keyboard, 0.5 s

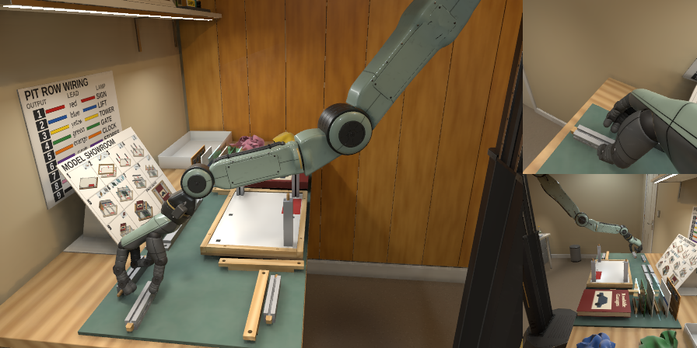R -279 517 689, -3 94 -34, -100 1 9, 33, tips 20 30 149, 30 82 150, 8 82 150, -13 48 80. Base. Camera 581, -1 36 93, 100 3 0

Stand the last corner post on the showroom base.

> a1 f10 w1
